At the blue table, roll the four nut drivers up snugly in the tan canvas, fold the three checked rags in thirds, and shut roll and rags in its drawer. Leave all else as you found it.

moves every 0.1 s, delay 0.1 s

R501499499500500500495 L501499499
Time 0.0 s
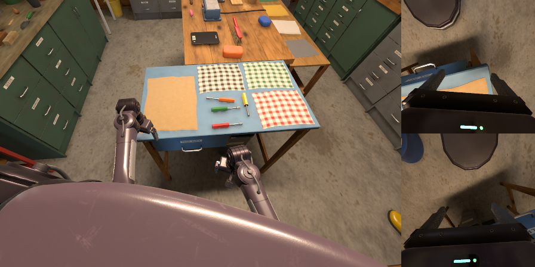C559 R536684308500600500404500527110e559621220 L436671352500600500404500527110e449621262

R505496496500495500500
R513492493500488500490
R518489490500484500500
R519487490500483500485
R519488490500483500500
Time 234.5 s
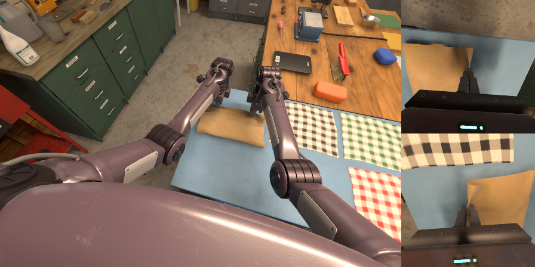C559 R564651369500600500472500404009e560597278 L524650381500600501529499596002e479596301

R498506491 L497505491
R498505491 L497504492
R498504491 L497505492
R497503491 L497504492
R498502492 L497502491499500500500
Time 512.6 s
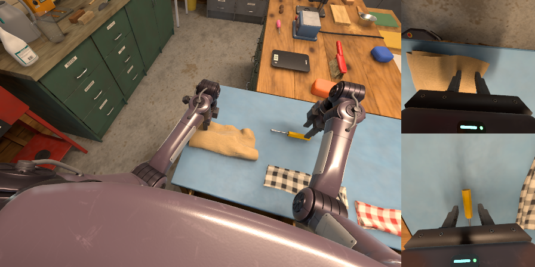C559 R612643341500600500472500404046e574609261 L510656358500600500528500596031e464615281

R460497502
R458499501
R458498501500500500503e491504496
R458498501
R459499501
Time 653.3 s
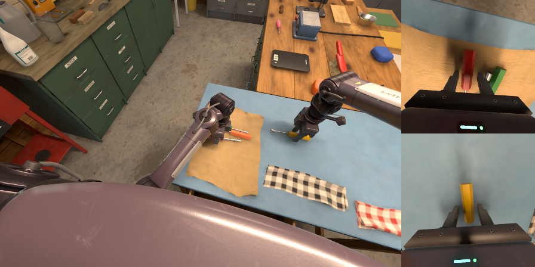C559 R608656343499600500473500404044e610551277 L521656341500600500517500598043e465618271

hold
L498501499500500500503
R499499499500500500496 L498501499500500500496
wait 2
R499499499500500500496 L499501499500500500496
hold
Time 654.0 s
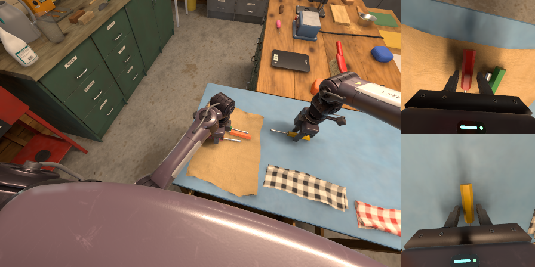C559 R609656343499600500473500404040e610551277 L521656341500600500517500598042e465618271

R498499499501500499496 L498501499500500500496
hold
R499499499500500500496
L498501499500500500496
R499499499500500500496 L498501499500500500496
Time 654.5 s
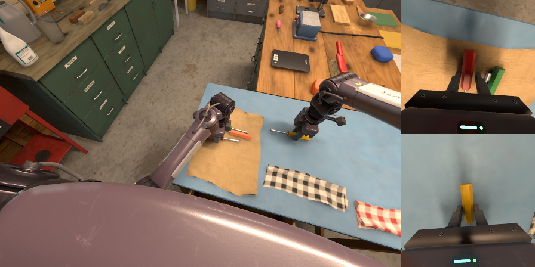C559 R609656343500600500473500404028e610551277 L521656341500600500517500598032e465618271

hold
R499499499500500500496
hold
hold
L499501499500500500496
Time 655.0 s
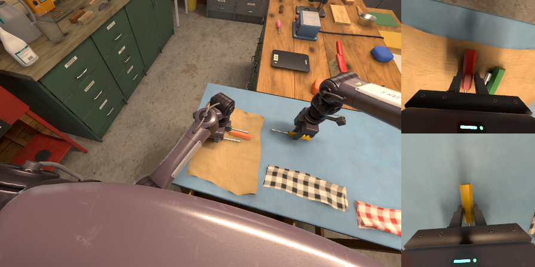C559 R609656343500600500473500404024e610551277 L521656341500600500518500598028e465618271

hold
L498501499500500500496
hold
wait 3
L499501500
Le498499505
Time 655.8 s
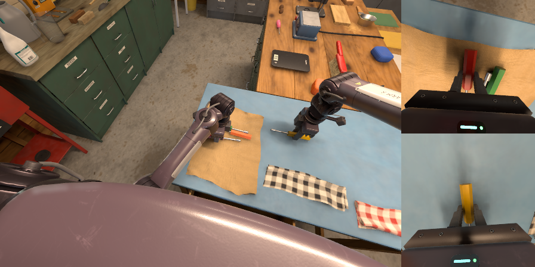C559 R609656343500600500473500404024e610551277 L521656341500600500518500598024e465618271

R498497499
R498493499 L498499499500501500500
R498489499 L499497499
R496487498500501500500 L500495500500502500506
R491487497 L502495501500503500500
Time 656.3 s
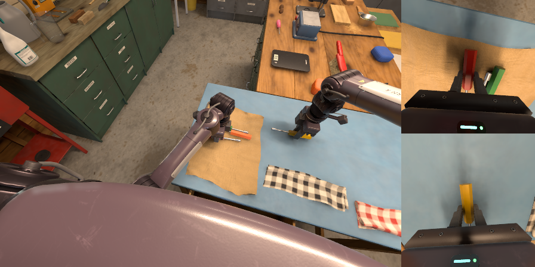C559 R608653343500600500473500404024e610550276 L521656341500600500519500598024e464618272

R486487496500501500500 L504497502500504499500
R483488495 L506498503500504499500
R482489495500501500500 L506499503501505500500
R481489495500502500500 L507499503501505500500
R481489495 L507499503500505500500
